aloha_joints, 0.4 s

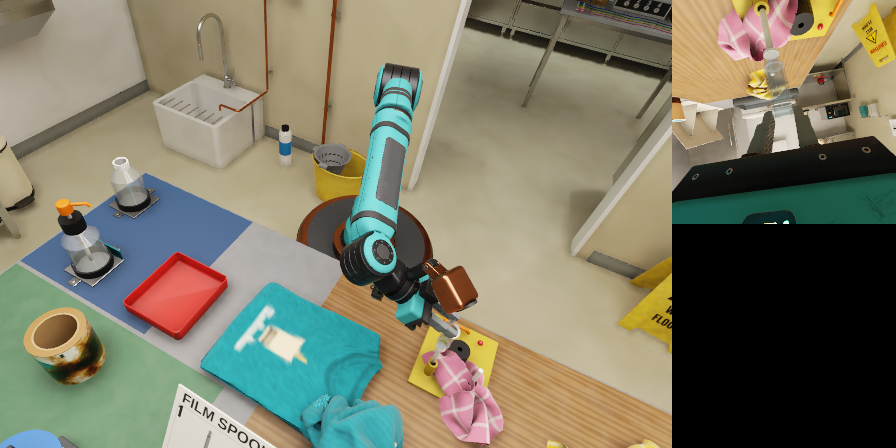R joints -6 7 95 60 78 -97, 727 258 217, 1 85 -53, -100 1 0, 28. Base. Camera 1221 95 917, -69 -13 -71, -28 96 9
[-0.103, 0.123, 1.650, 1.039, 1.365, -1.686, 0.25, 0.000, 0.000, 0.000]

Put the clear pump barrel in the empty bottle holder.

[0.015, 0.020, 1.671, 1.026, 1.356, -1.579, 0.16, 0.000, 0.000, 0.000]
